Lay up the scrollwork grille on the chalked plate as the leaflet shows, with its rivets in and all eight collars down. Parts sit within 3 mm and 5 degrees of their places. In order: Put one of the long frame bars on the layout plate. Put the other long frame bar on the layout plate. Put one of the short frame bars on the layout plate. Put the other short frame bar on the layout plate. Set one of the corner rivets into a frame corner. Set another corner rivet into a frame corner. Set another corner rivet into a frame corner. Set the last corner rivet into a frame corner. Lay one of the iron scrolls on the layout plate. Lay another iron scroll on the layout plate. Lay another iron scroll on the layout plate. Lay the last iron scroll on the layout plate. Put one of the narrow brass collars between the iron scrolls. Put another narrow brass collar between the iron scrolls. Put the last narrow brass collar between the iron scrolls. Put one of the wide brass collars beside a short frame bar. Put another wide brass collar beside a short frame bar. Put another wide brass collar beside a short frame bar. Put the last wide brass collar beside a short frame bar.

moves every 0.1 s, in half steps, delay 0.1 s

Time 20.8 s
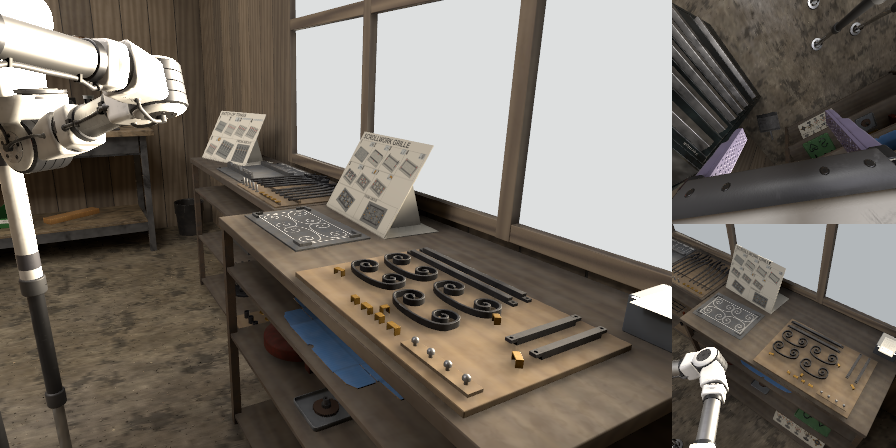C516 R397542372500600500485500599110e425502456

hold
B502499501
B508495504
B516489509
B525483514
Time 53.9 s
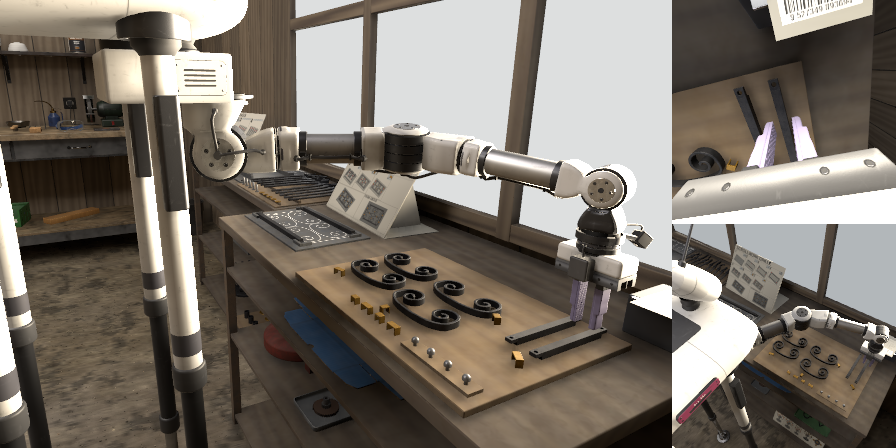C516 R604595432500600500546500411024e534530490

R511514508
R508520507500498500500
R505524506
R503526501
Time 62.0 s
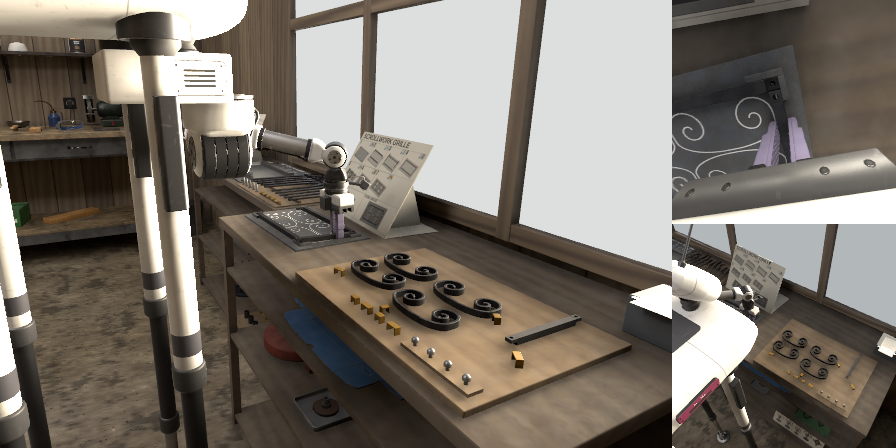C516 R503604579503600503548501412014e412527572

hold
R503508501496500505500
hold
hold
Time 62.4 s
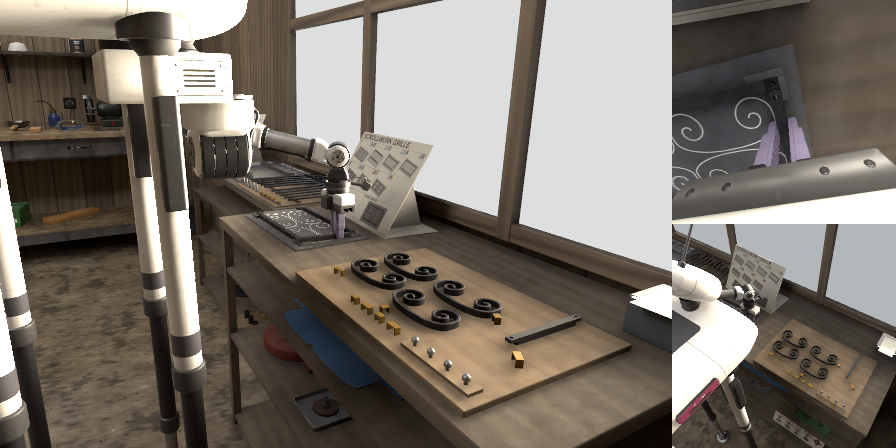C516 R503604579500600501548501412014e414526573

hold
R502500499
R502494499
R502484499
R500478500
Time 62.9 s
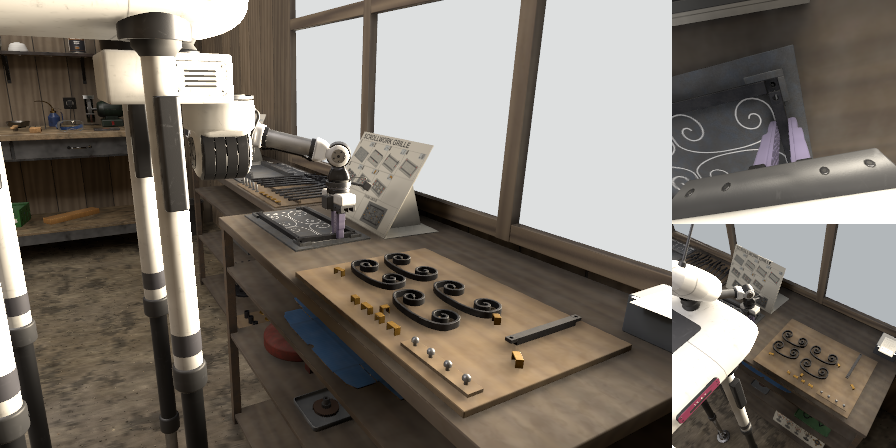C516 R503604579500600501548501412014e414526573

R500480500
R502486499
hold
R500496500
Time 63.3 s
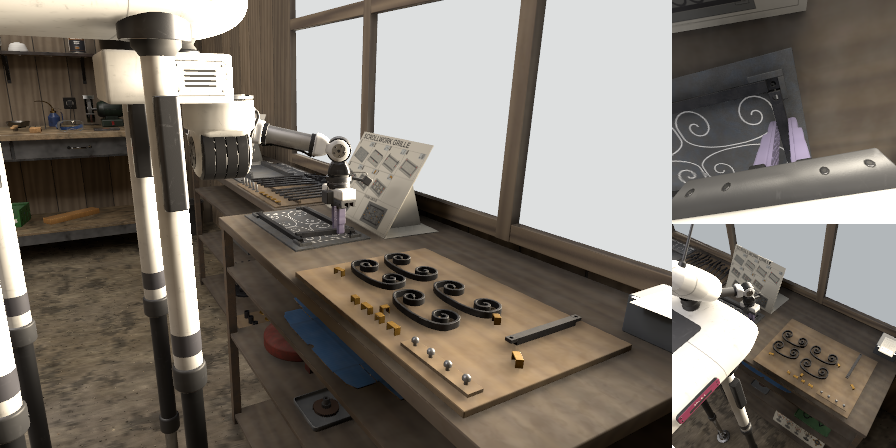C516 R504600579500600500548500412014e414524572

hold
hold
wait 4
R499500503505498493500
R500502504509498486500
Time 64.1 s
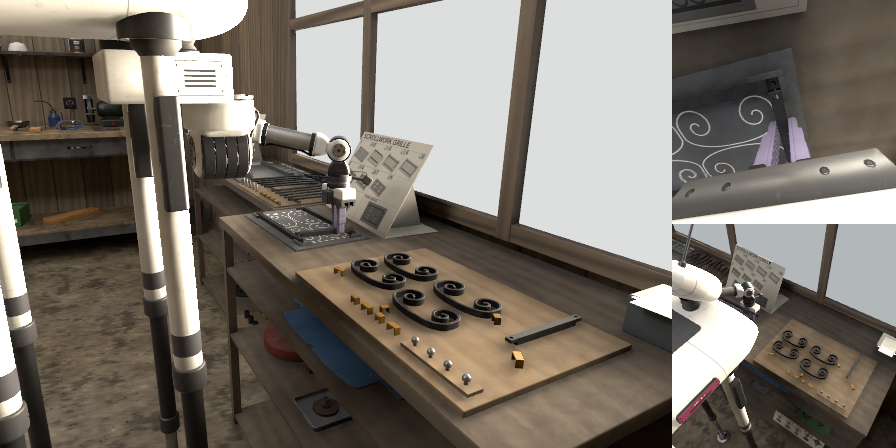C516 R504600579500600501548501412014e414524572

R500502504509498486500
R501502502504500491500
R503502496500500496500
R504502494
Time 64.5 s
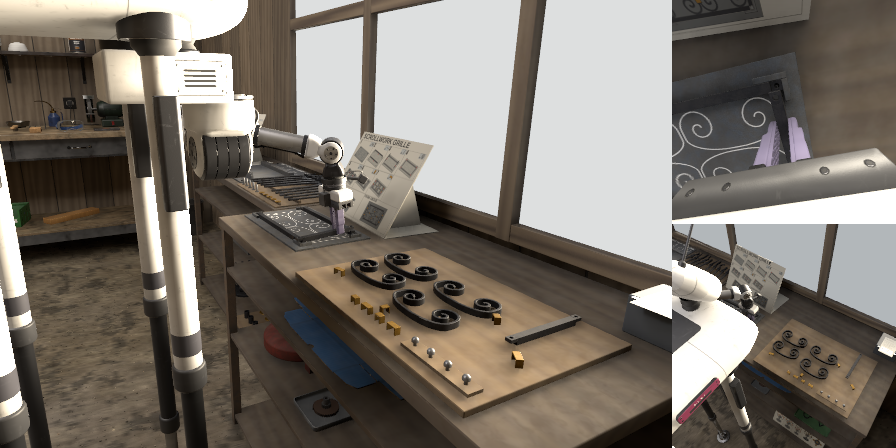C516 R504601579509599506549501413014e409525571

R502506495501498497500
R498508496503496496500
R496506497502496495500
R495504498
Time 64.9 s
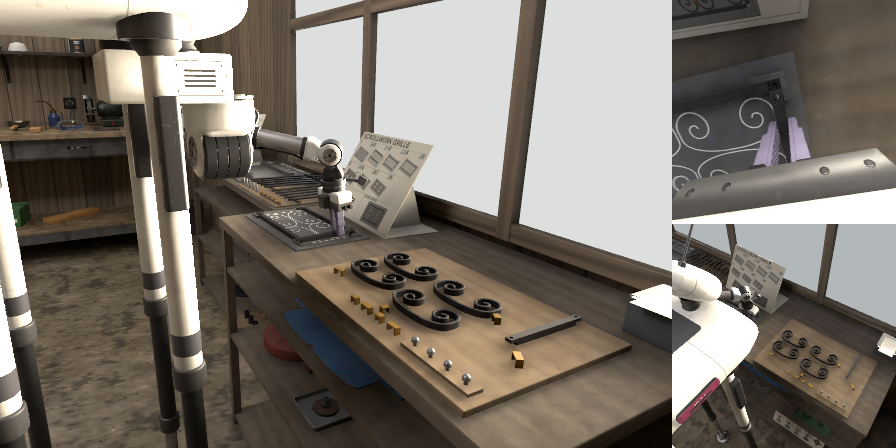C516 R504602579510599507549501413014e408526570

R493508499496496502500
R495510498495498507500
R499508494496502506500
R502504490499506503500
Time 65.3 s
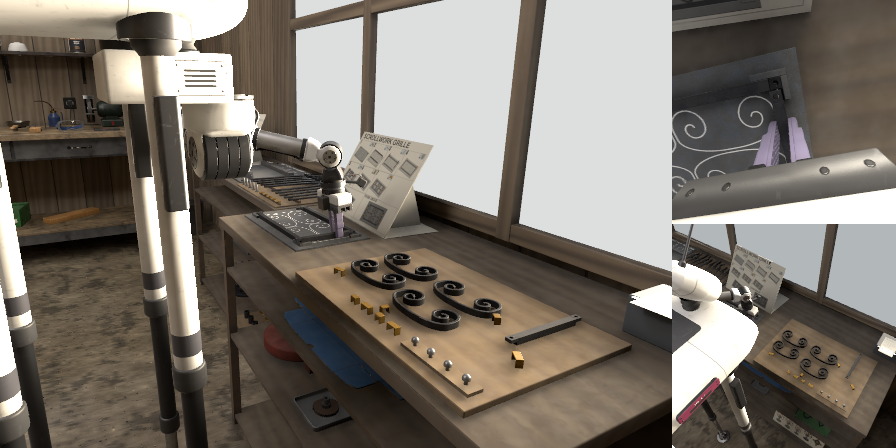C516 R503603579508600505550500413014e408527570

R501506493499504503500
R500508496497500504500
R500508500495498507500
R501506502494498505500
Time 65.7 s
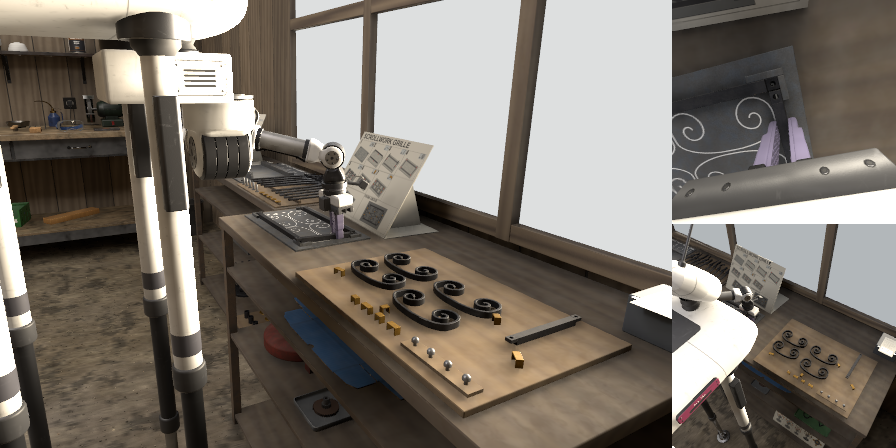C516 R503604579506600505548501412014e410527571

hold
hold
R501506502
hold
R501508502500498500510
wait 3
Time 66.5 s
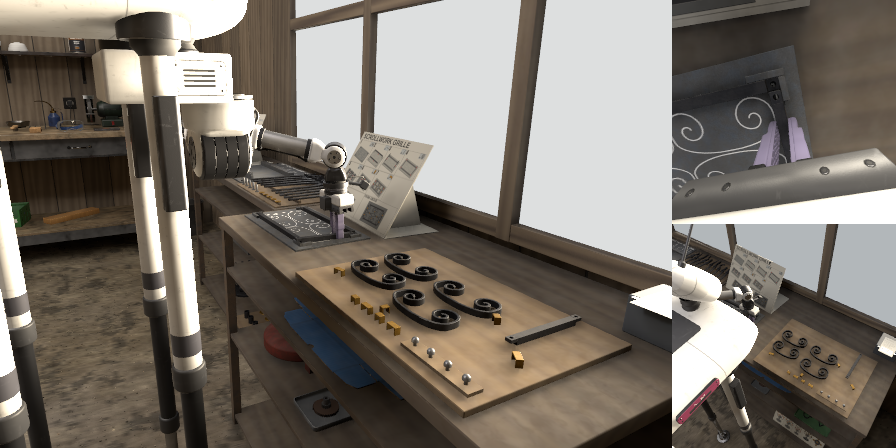C516 R503604579504600503549500413014e412527572

hold
hold
R501498502500500500500
hold
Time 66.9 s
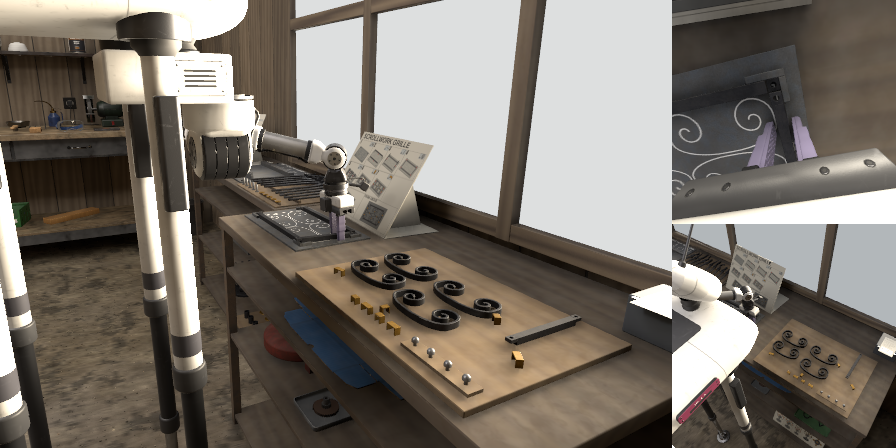C516 R503605579504600503549500413024e412527572

R500500500
hold
hold
R494496496496502506500
R486494491495502512500
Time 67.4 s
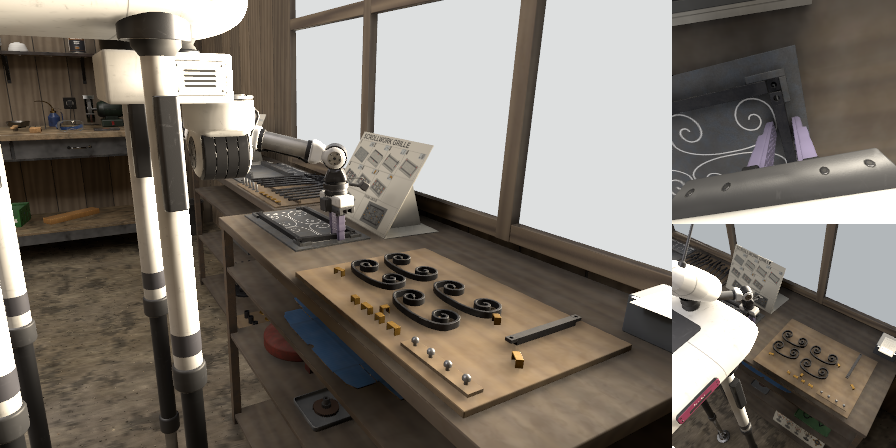C516 R503605579504600502549500413024e412527572

R485496488495502512500
R486500489495500512500
R490500494
hold
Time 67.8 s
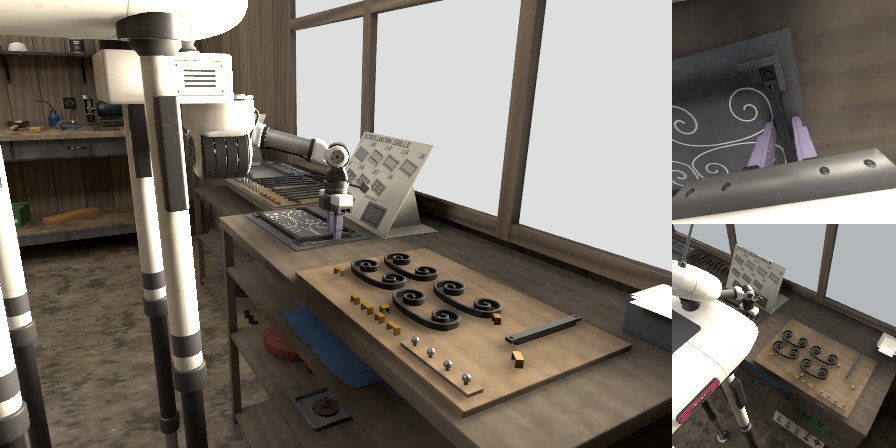C516 R500604577495600498548501412024e414525572

hold
hold
R500500500500500500476
hold
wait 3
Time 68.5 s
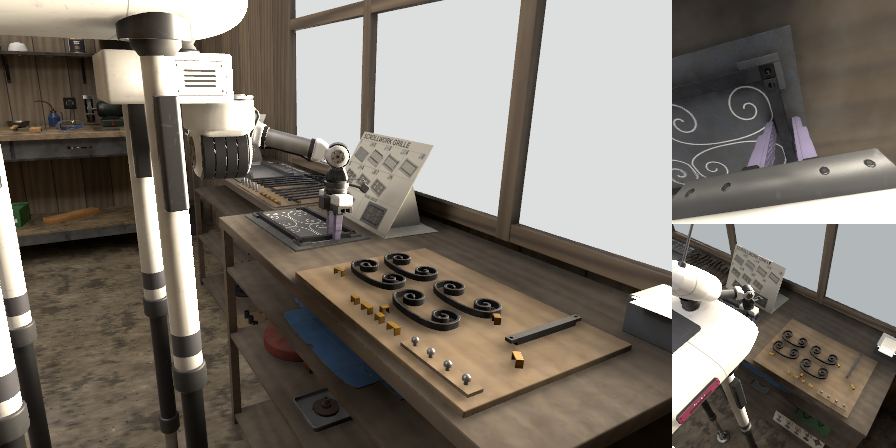C516 R500604577495600498548501412019e414525573

hold
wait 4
R502494499
R502488499501500497500
R504482500502500495500
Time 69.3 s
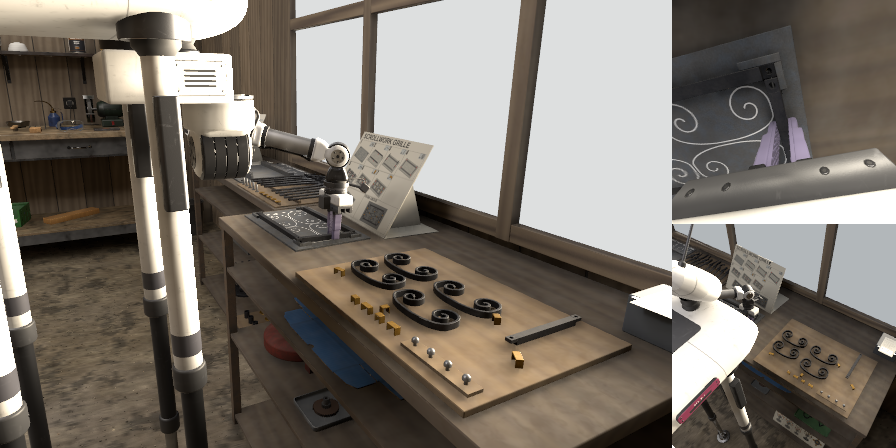C516 R500604577495600499548501412014e414525573

R506480504504500494500
R510484506
R512492510503500496500
R511496508
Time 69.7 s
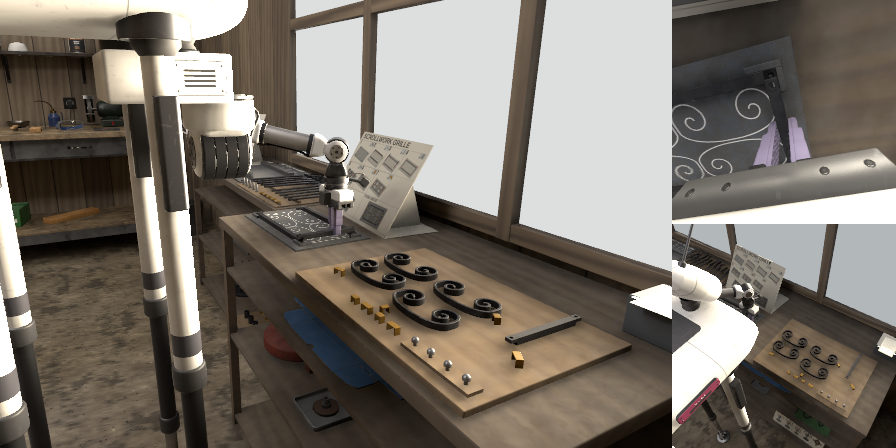C516 R501601578498600501548501412014e413523572

R507496505
hold
hold
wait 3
R501500502503500496500
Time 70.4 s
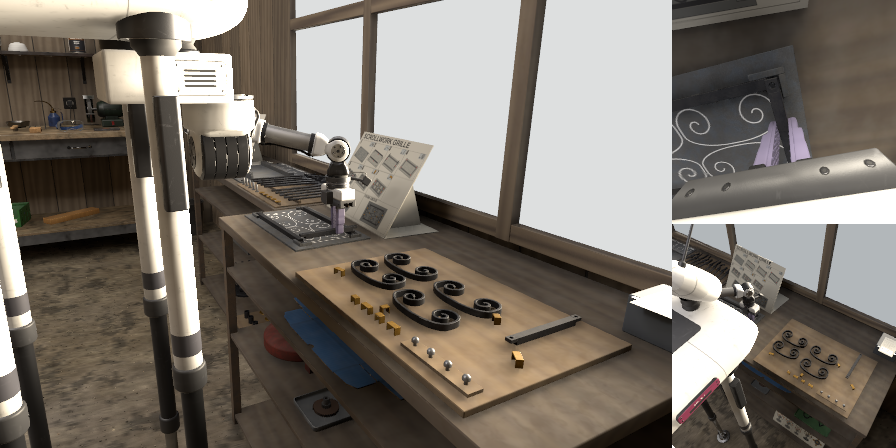C516 R503600579500600501548501412014e414523572

R503502505504500491500
R500502504504500491500e481514494
R501502502504500494500
R503504496
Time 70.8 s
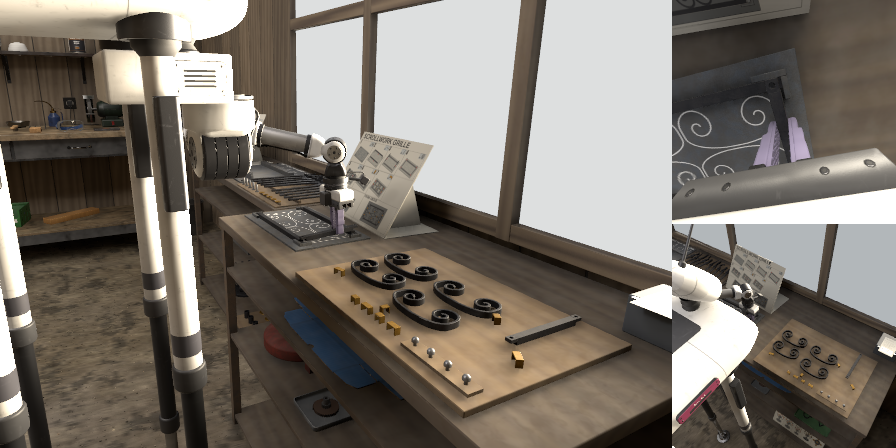C516 R503601579505600504548501412014e411525571

R504504491500498500500
R504506494501498497500
R501506497502498495500
R495504498
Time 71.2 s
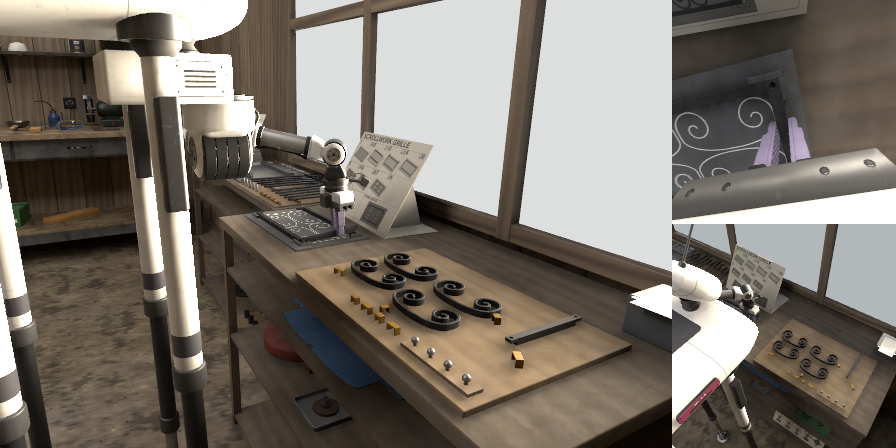C516 R504602579506600505548502412014e411526571

R493502499
R493506499497498504500
R496512500496498506500
R497510495496502506500
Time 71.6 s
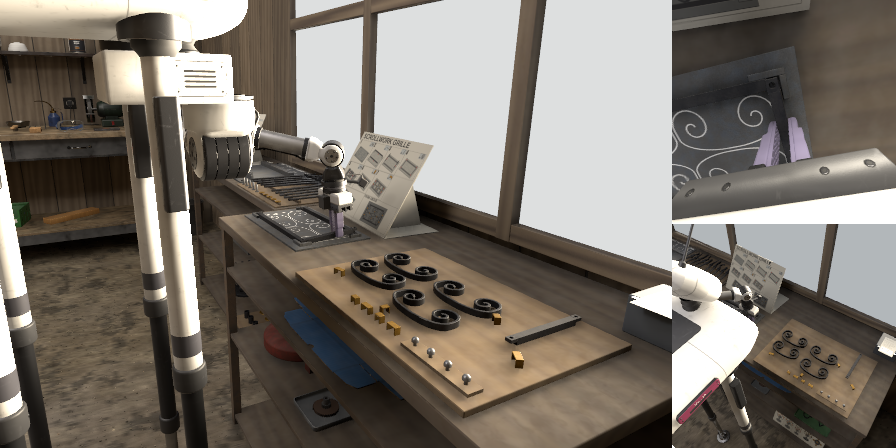C516 R503603579506600505549501413014e410526571

R500504491499506503500
R498508492497504504500
R498510496496502505500
R499508498494500505500
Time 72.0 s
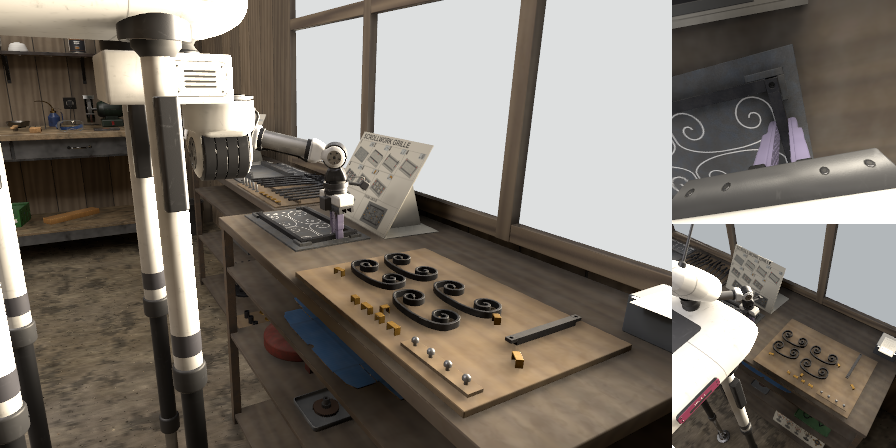C516 R503604579503600503548502412014e412527572

R501504502496498505500
R501502502497498504500
hold
hold
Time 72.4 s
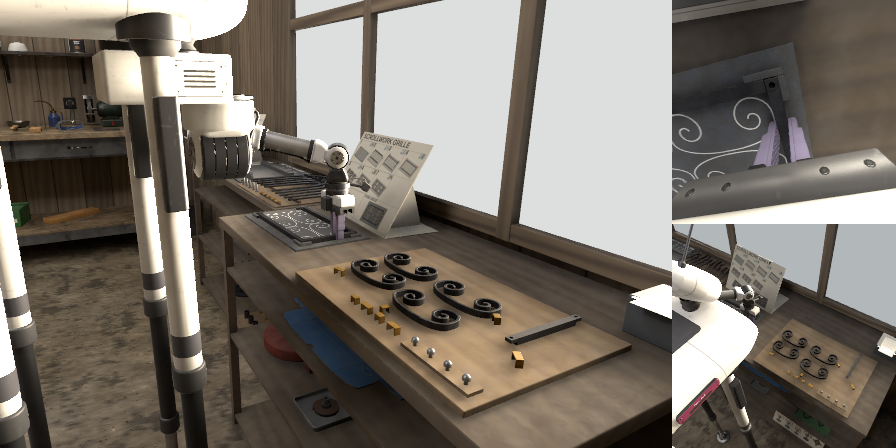C516 R503605579501600501548501412014e414527572

R501504502500500500510
hold
hold
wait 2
R500500500
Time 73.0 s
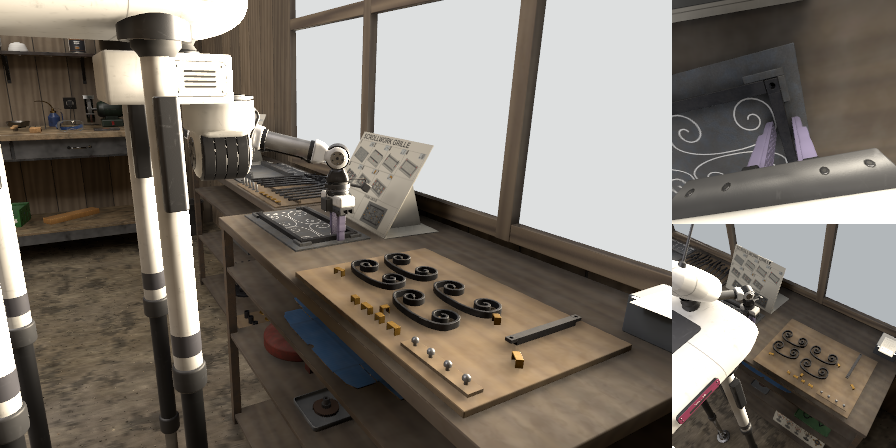C516 R503605579500600501548501412024e414527573

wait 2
R500490500
R500478500
R501460497
R504450491
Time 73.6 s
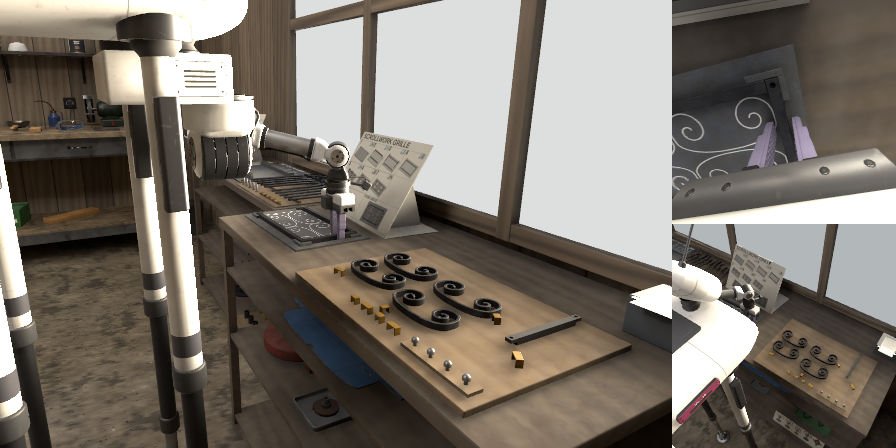C516 R503603579501600501548501412024e414526572

R521454471
R538468447498500501500
R552484426
R559492413
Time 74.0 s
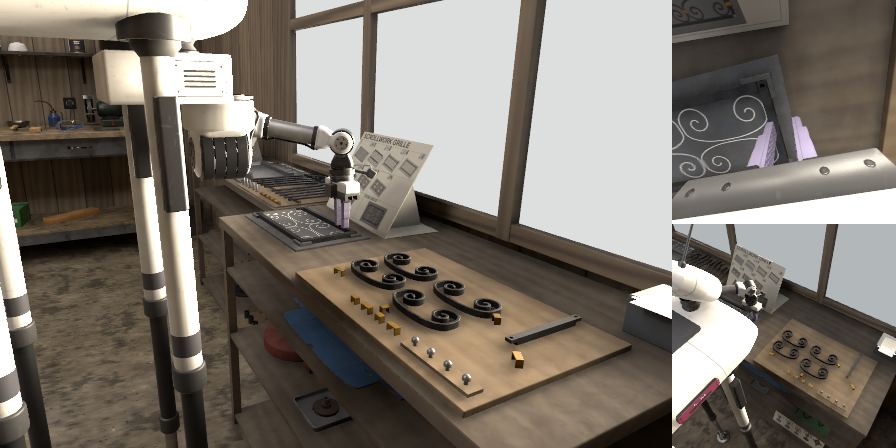C516 R507594573500600501548501412024e417521573

R562496410
R563500409
R563500409500502500500e587510512
R563500409e591508507
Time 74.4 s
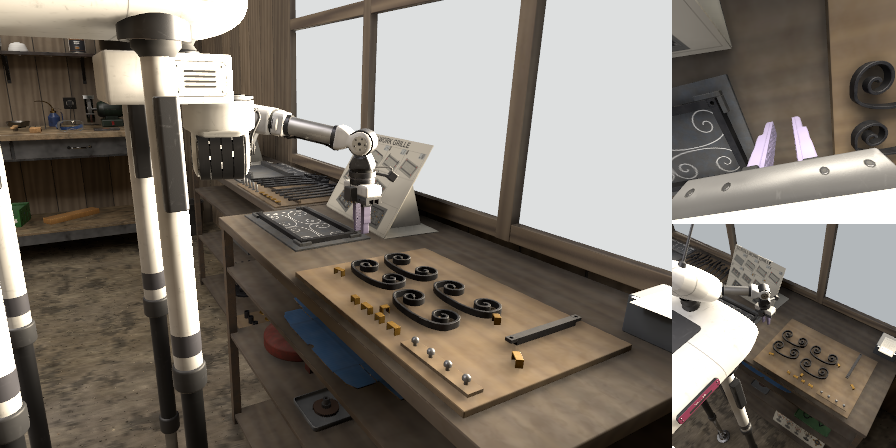C516 R520593554500600501548501412024e432520576

R562500410
R562502410
R563500409498500501500
R563500409
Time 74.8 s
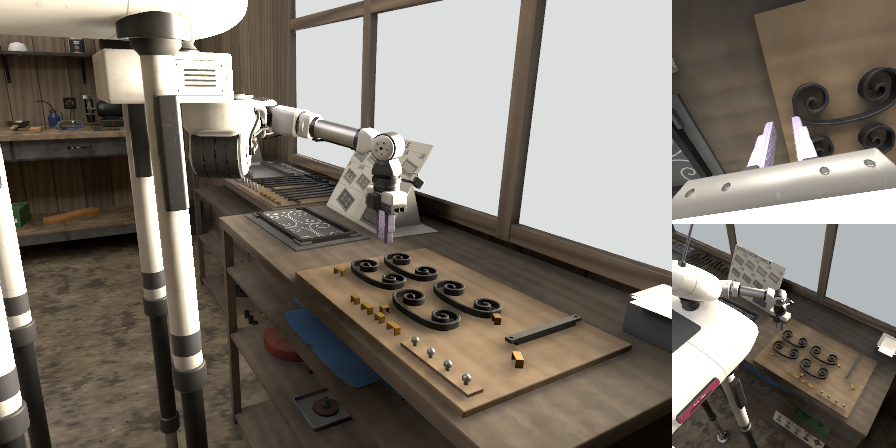C516 R533593535500600501547501412024e453521576

R562500410
R562500412
R564500411
R564502411500502500500
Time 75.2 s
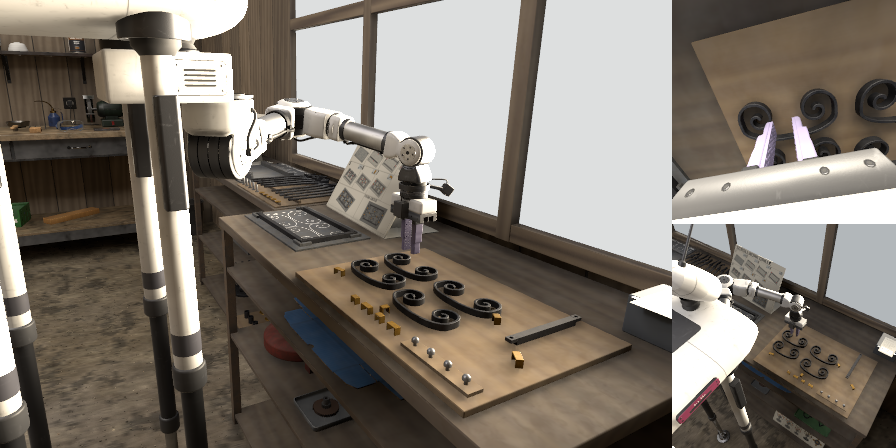C516 R546593516500600501548501412024e475521571

R562502410
R562500410
R564498411e585512438
R564500411e581514434
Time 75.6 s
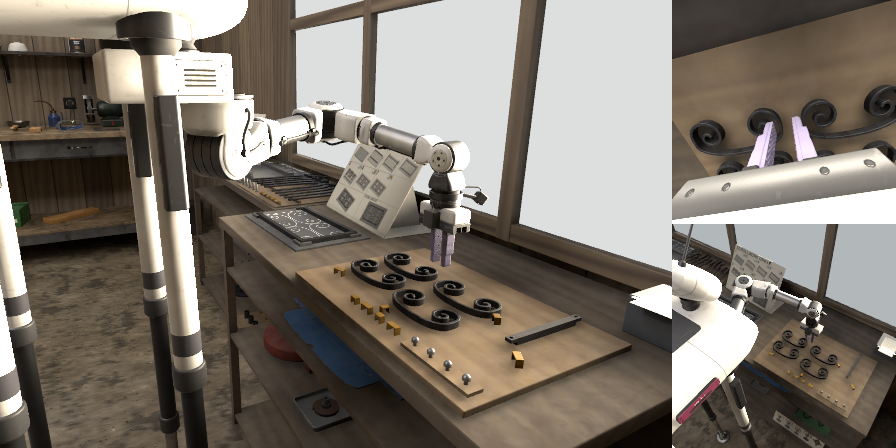C516 R560593497499600501547501412024e496522560

R563500409e579514426
R563500409e572510422
R564500411
R562500412
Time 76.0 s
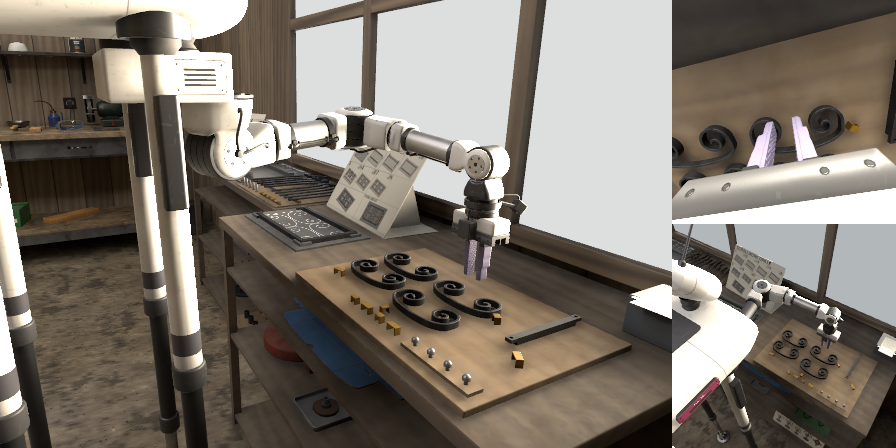C516 R573593478499600501547501412024e513525545

R562500412
R562500412501502497500
R561502417
R555502424
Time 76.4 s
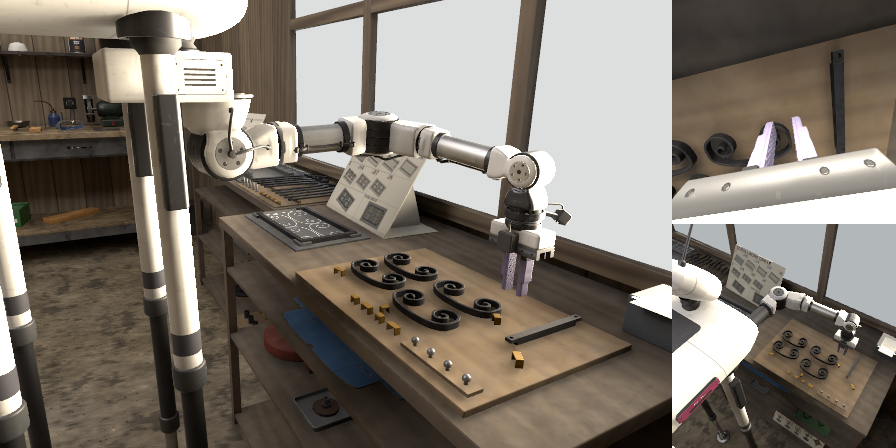C516 R586593459499600501546501411024e525526525

R547502438
R535502450
R521504471
R511506487
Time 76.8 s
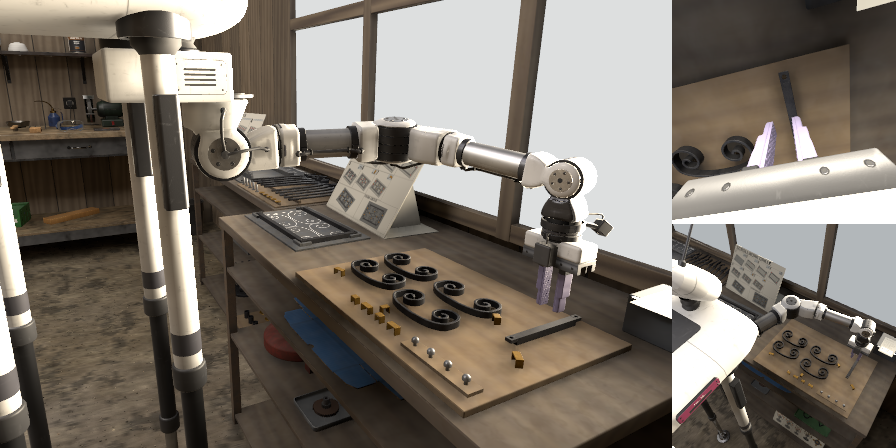C516 R596594445499600501546501411024e531528508

R505506497
hold
hold
hold
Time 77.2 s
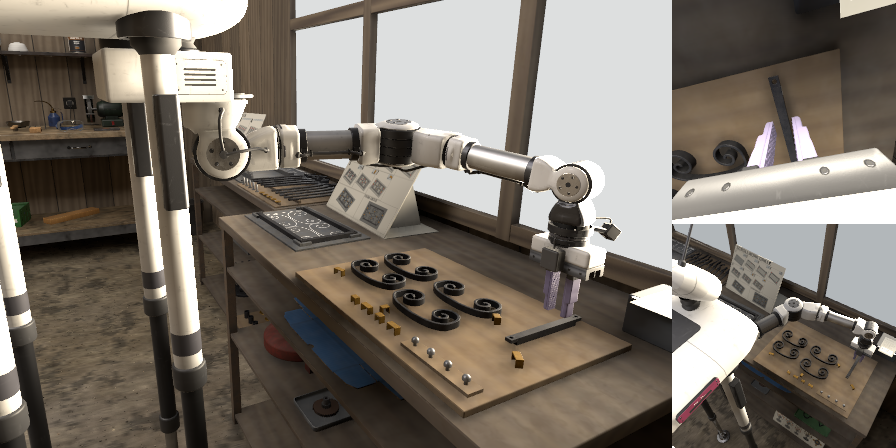C516 R597595443500600501546501411024e532529506

hold
R500512500
R500526500
R500534500
R500532500
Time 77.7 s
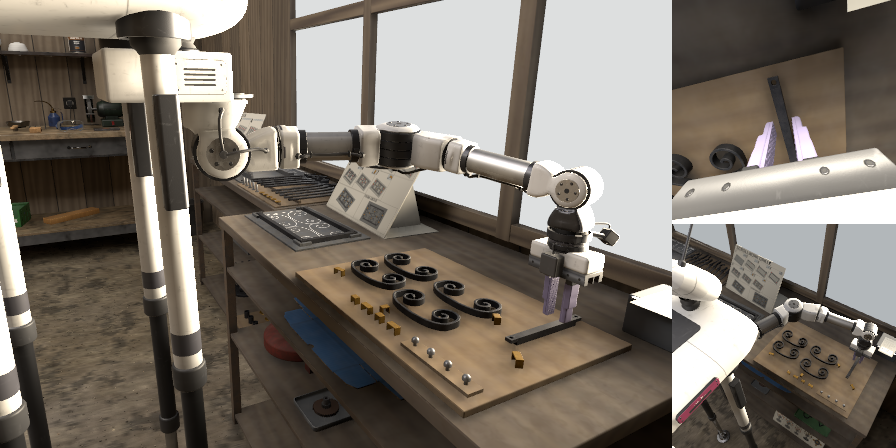C516 R597598443500600501546501411024e532530506

R500524500
R500516500
R500510500
hold
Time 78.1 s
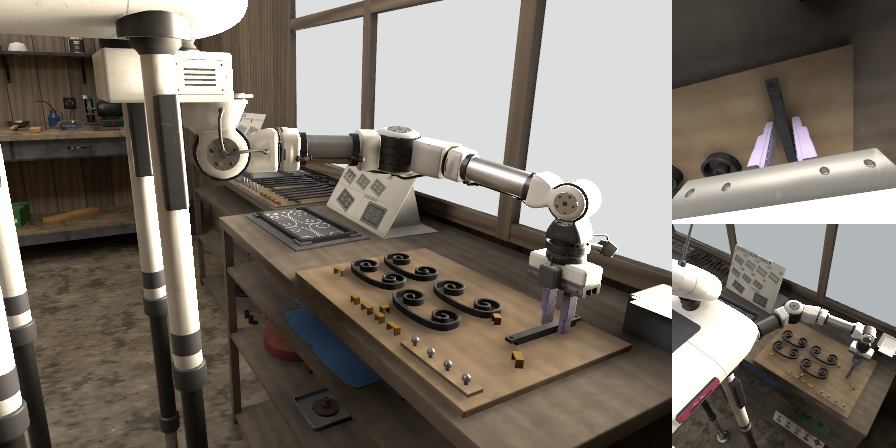C516 R597603443500600501546501411024e532533505

R500502500
hold
hold
R500500500500500500476
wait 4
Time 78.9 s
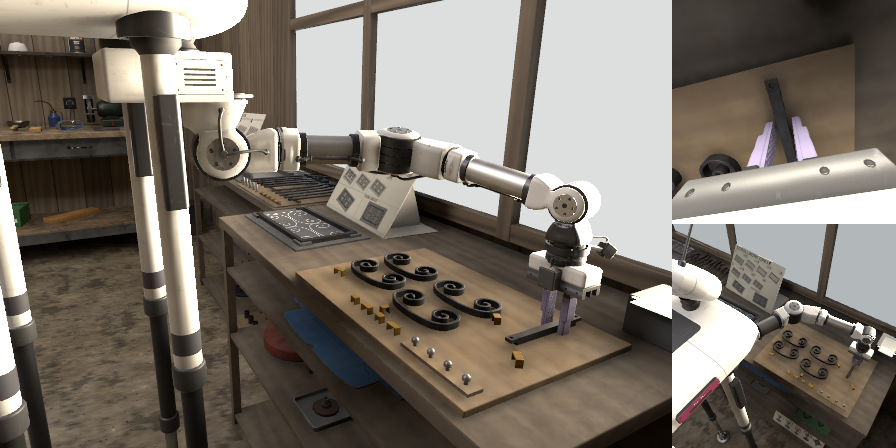C516 R597603443500600501546501411024e532533505

hold
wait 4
R500490500
R500478500
R497458504
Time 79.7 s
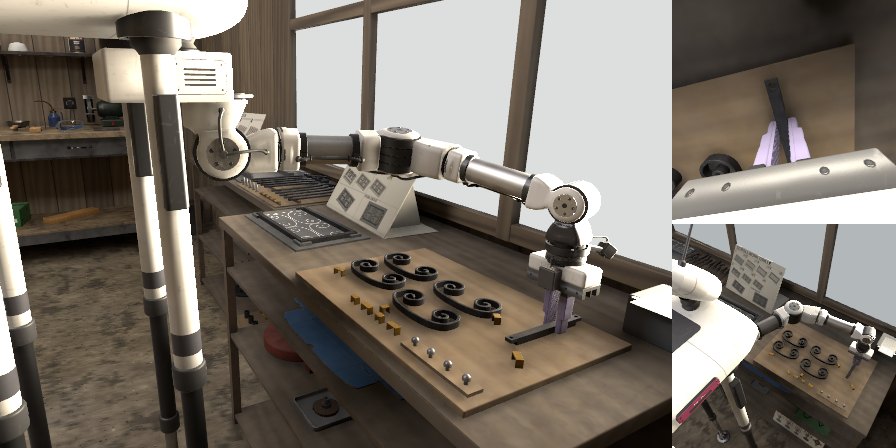C516 R597603443500600501546501411014e532533505

R489448514
R474450541
R457466565
R446480584
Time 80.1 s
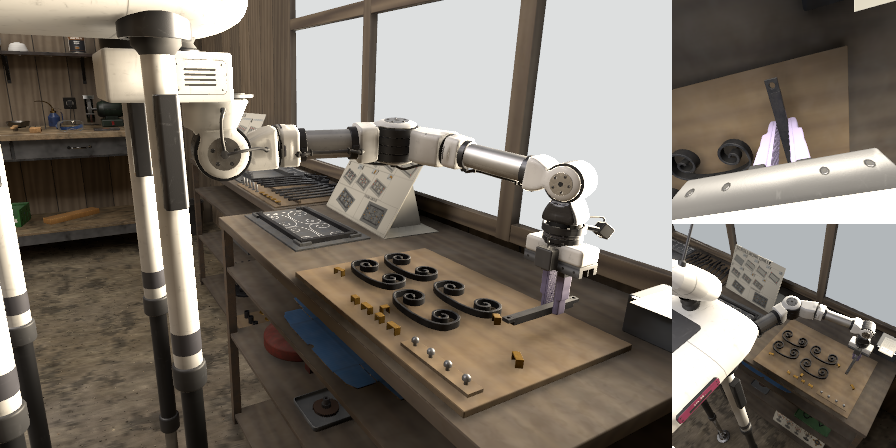C516 R595594447501600501546501411014e530528511

R440492589499500503500
R438496593
R438498595
R438498595
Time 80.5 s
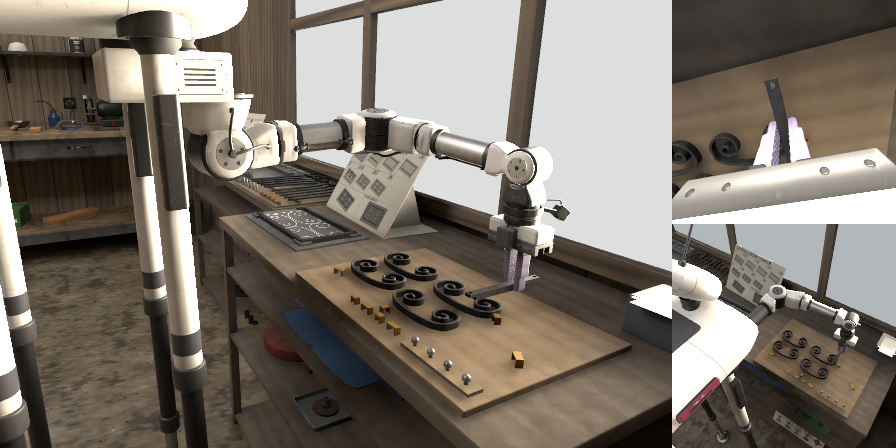C516 R583591465501600501546500411014e522524532

R436500594e431502589
R436500594499498503500e425502586
R438500595
R440498594
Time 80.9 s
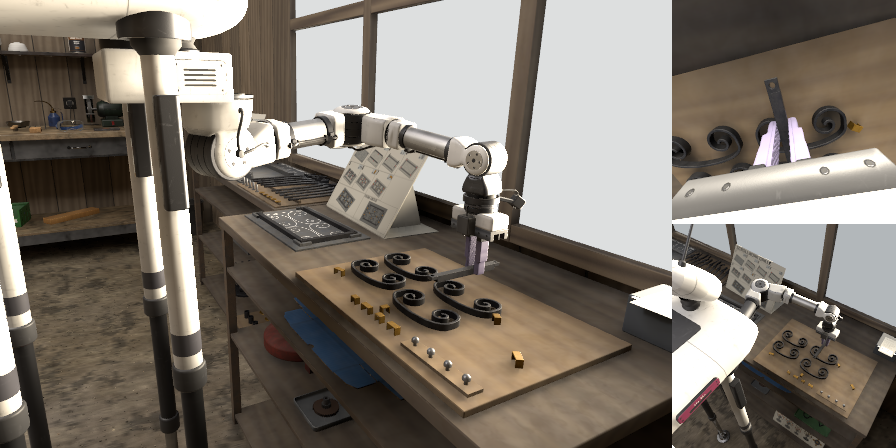C516 R570592485500600501546500411014e507524550

R438498595
R438498595
R440498594500500500500
R439498592
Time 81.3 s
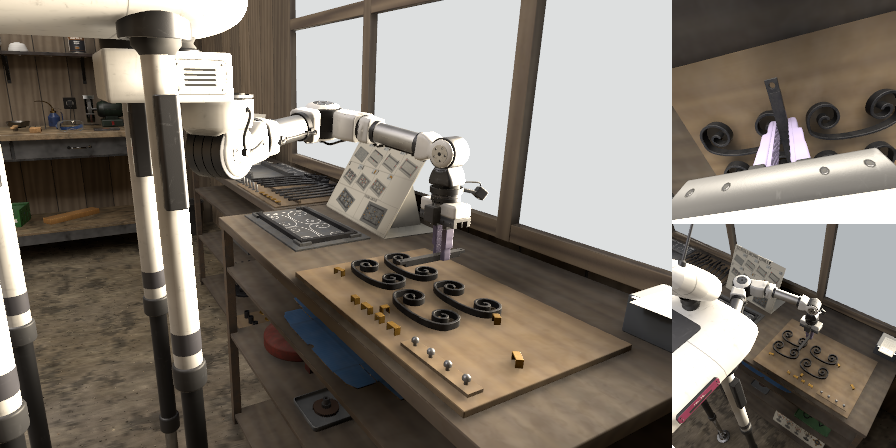C516 R557591505500600501547500412014e489522564

R439498592
R440498594
R440500594
R439500592e397502524
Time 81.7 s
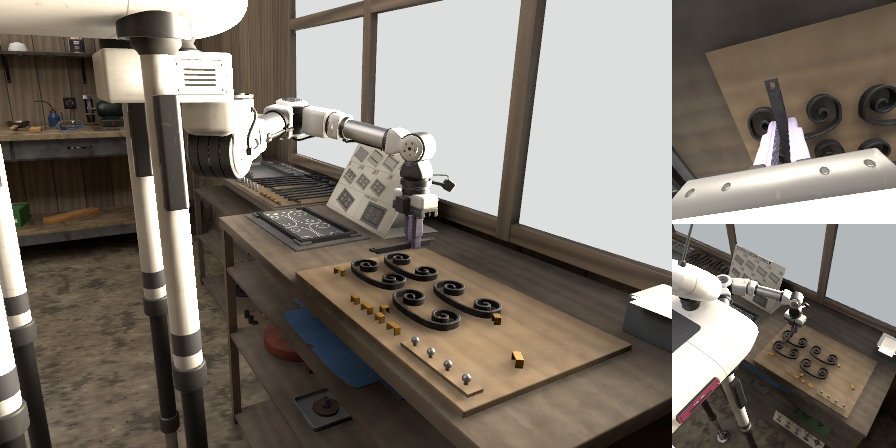C516 R545591525500600501547500412014e469521573

R439498592e403506516
R440498594
R440498594500498500500
R440500594
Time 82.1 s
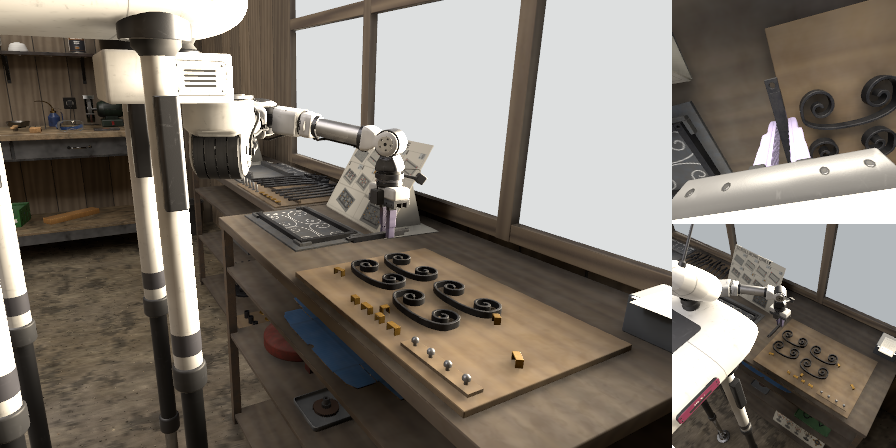C516 R532591544500600500547500411014e448521577

R440498594
R440498594
R438498595
R438498595
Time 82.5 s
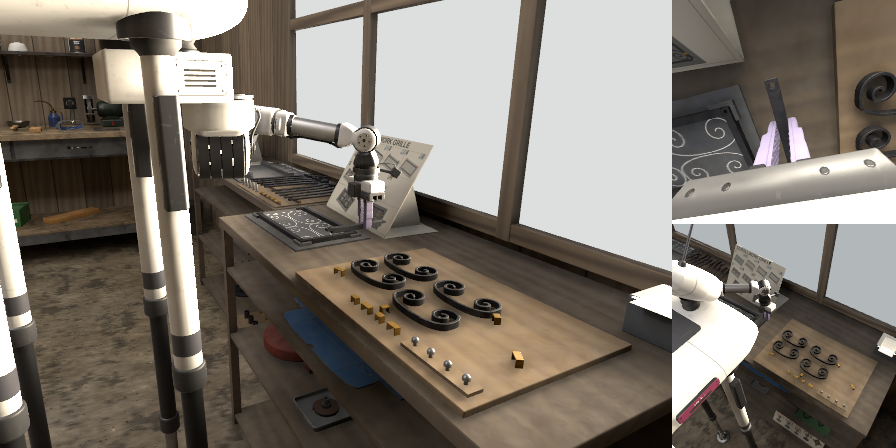C516 R519591564500600500547500412014e429521576

R440498594
R439500592
R439500592
R440498594
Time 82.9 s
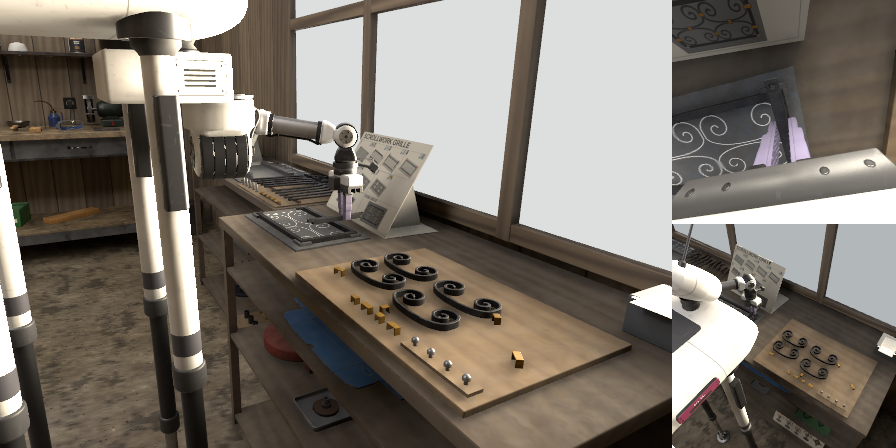C516 R506591584500600500547500412014e416521573

R440498594
R438500595e476512492
R438500595
R440498594503498501500
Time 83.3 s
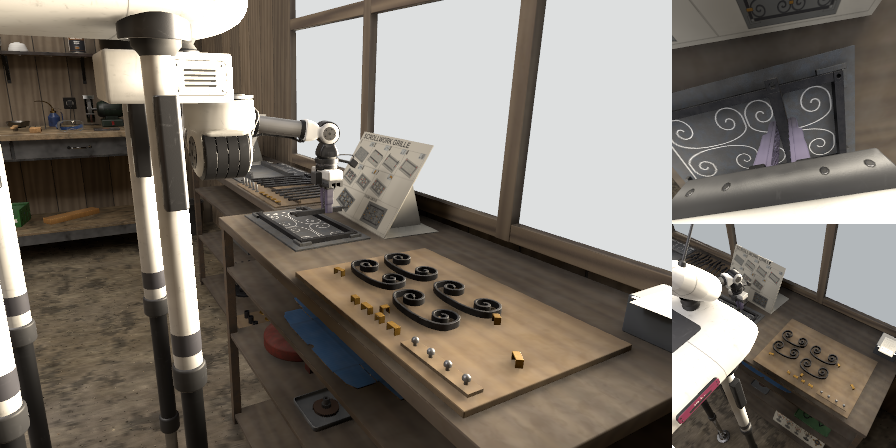C516 R494592604500600499547500412014e409523570

R438498595
R438498595
R440498594
R440498594
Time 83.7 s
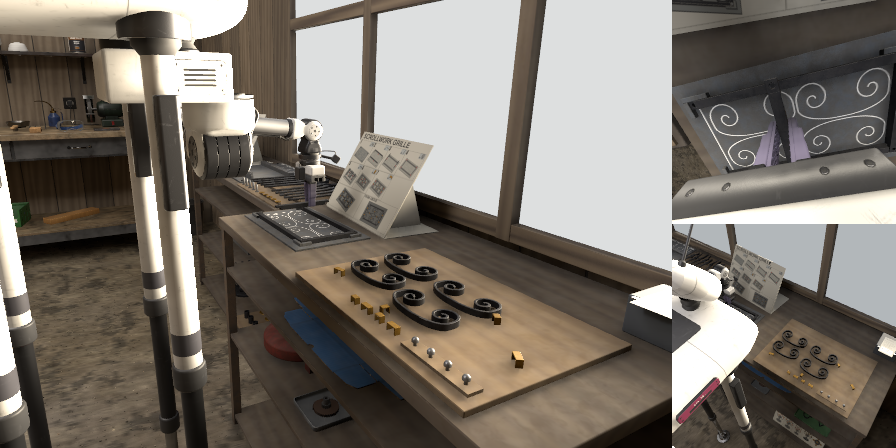C516 R481592623500600500548500412014e407524570

R442500593
R444506587
R450514578
R462528558
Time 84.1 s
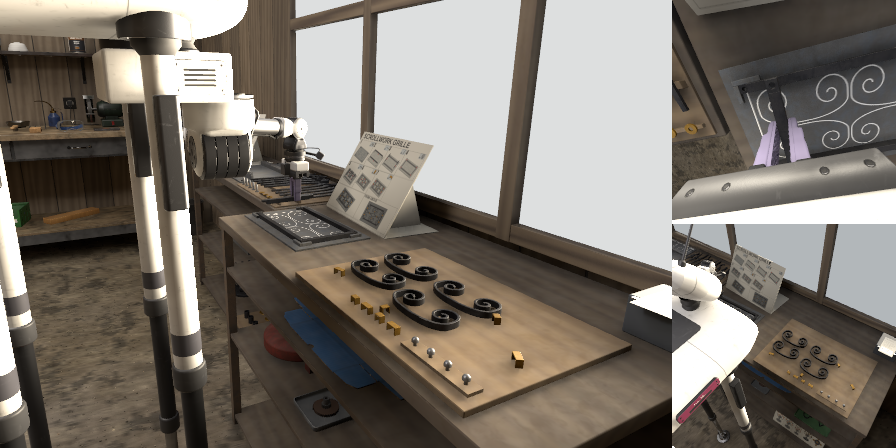C516 R468592643500600500548500412014e412527572

R479536538
R491530518
R498518505
R501508502
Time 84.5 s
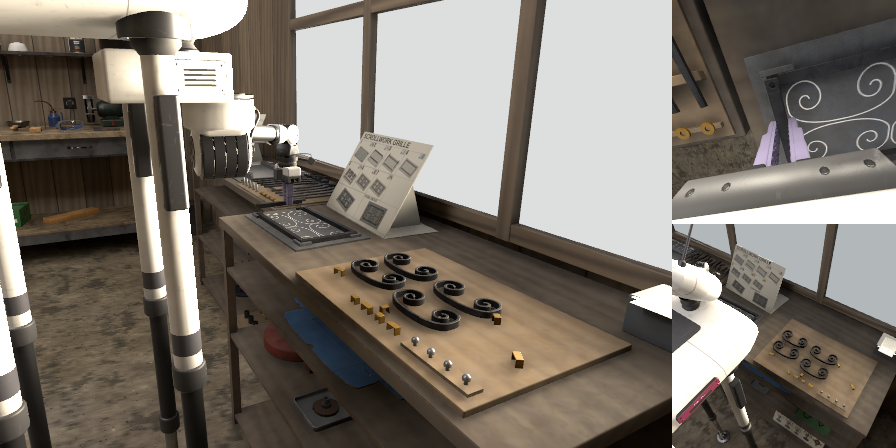C516 R463599651500600500548499412014e417531574

R500504500
hold
hold
hold
